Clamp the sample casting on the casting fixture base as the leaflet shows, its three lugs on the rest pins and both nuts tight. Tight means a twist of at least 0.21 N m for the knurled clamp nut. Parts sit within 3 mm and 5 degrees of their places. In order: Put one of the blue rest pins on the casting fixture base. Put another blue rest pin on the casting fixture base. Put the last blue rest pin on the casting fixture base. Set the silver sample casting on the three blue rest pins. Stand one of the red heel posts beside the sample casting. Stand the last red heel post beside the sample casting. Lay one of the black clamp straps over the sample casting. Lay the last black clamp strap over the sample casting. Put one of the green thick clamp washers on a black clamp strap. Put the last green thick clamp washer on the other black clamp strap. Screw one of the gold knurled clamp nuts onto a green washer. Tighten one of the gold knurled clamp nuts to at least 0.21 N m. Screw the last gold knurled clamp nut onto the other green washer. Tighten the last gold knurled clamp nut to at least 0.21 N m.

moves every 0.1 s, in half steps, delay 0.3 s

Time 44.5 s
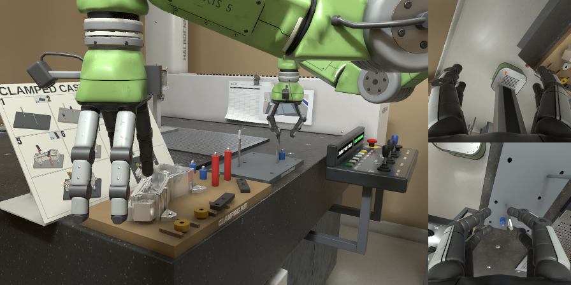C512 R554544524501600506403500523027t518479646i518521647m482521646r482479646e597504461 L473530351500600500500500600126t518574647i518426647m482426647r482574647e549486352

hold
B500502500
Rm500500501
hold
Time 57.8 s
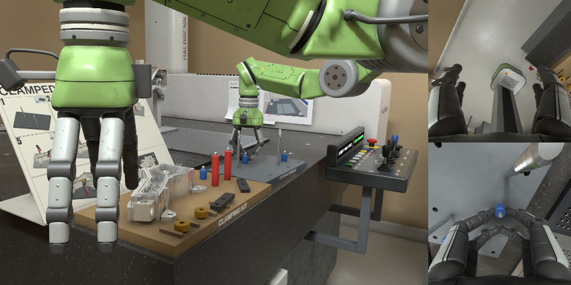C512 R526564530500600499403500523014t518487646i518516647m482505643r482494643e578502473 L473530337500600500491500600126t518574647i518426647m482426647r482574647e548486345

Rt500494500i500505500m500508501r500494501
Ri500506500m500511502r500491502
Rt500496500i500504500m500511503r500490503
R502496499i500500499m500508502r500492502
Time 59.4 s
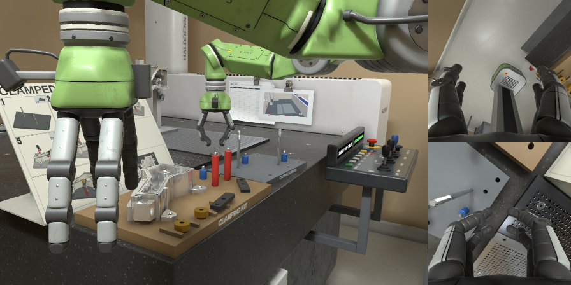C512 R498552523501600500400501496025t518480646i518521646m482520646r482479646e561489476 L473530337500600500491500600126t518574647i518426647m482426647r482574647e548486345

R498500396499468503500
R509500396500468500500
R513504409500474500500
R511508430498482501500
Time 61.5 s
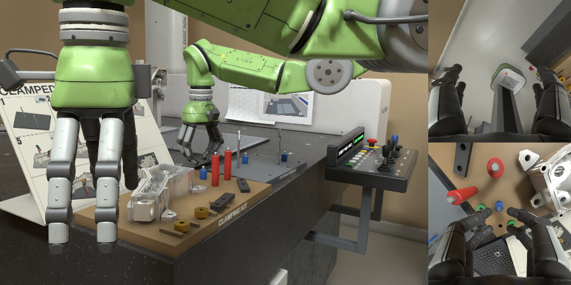C512 R491555483500600500412500453025t518480646i518521646m482520646r482479646e563499455 L473530336500600500491500600126t518574647i518426647m482426647r482574647e548486345

R503526501t500503500i500497500m500498500r500502500
R504522498t500505500i500492500m500493500r500507500
R504514498i500495500m500490500r500510500
Rt500505500i500495500m500496500r500504500
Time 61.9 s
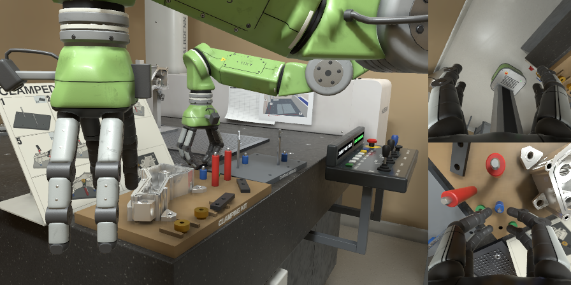C512 R492559483500600500412501453025t518480646i518520646m482520646r482479646e564500455 L473530336500600500491500600126t518574647i518426647m482426647r482574647e548486345

R503502501t500499500i500500499m500496500r500504500
Rt500505498i500492497m500495498r500505498
Rt500513494i500480491m500483492r500517492
R502500499t500521490i500469485m500474485r500526485
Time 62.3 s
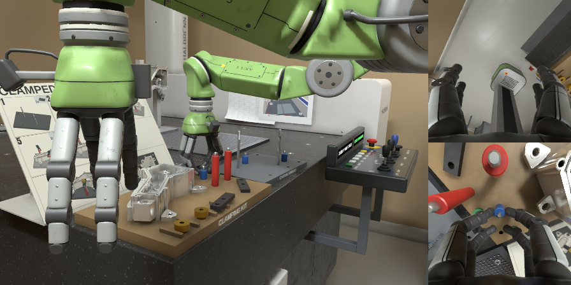C512 R492562483500600500412500453016t518484647i518516647m482513646r482487646e564500455 L473530336500600500491500600126t518574647i518426647m482426647r482574647e548486345

Rt500522489i500468483m500476486r500524486
Rt500522489
hold
hold
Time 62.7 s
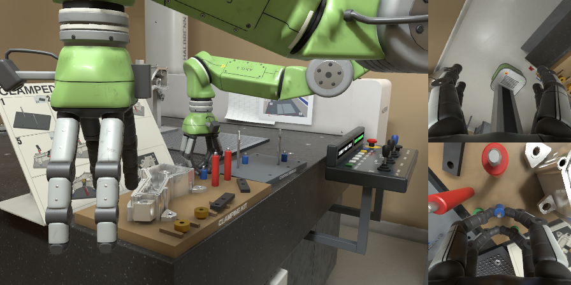C512 R492563483500600500412500453013t518485646i518514646m482505643r482494643e564500455 L473530336500600500491500600126t518574647i518426647m482426647r482574647e548486345

R503482501m500479488
R503466501
R511450504500498500500
R520444511500492500500
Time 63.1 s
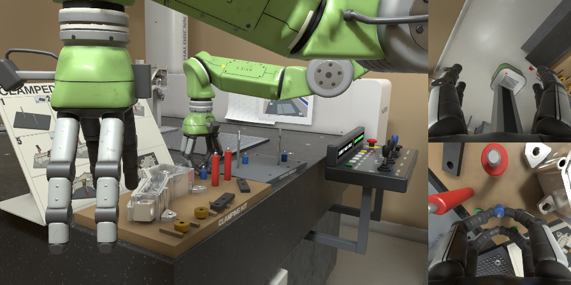C512 R492562483500600500412500453013t518486646i518514646m482505643r482495643e564500455 L473530336500600500491500600126t518574647i518426647m482426647r482574647e548486345

R545450528498480501500
R569466544499468498500
R586482547499458498500
R594494544499452498500 L503498501500500500500
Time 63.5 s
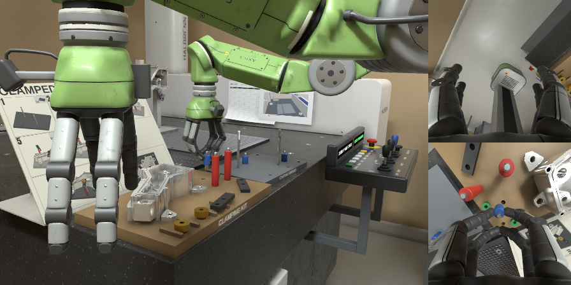C512 R494552485499600500414500448013t518486646i518514646m482505643r482495643e565499455 L473530336500600500491500600126t518574647i518426647m482426647r482574647e548486345

R599500533499450498500
R601502521501452497500
R597510512501456497500
R588522507499462498500
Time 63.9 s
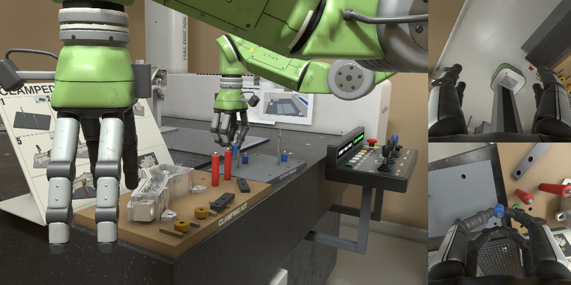C512 R513548495499600500435499424012t518486646i518514646m482505643r482495643e577502457 L473530337500600500491500600126t518574647i518426647m482426647r482574647e548486345

R563536503499476498500
R534542503502488499500
R516534502
R506522499499498498500
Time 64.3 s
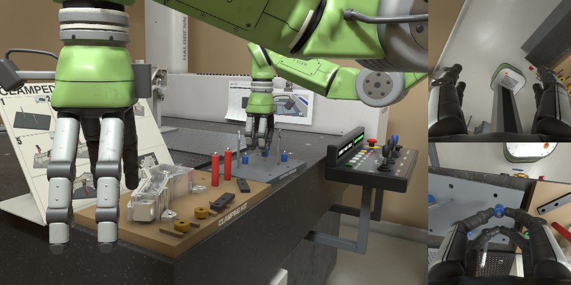C512 R533552497499600500461499408012t518486646i518514646m482505643r482495643e591505452 L473530336500600500491500600126t518574647i518426647m482426647r482574647e548486345

R502510499
R502504499
hold
Re503486497
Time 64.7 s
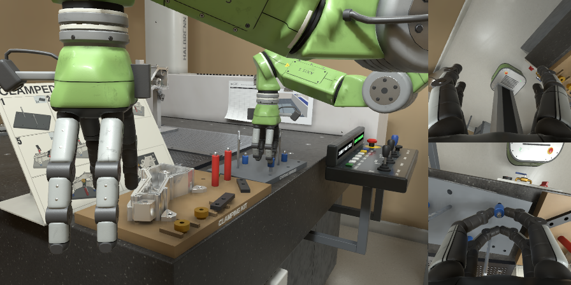C512 R535558498500600499465500406012t518486646i518514646m482505643r482495643e595508450 L473530337500600500491500600126t518574647i518426647m482426647r482574647e548486345

hold
hold
hold
hold
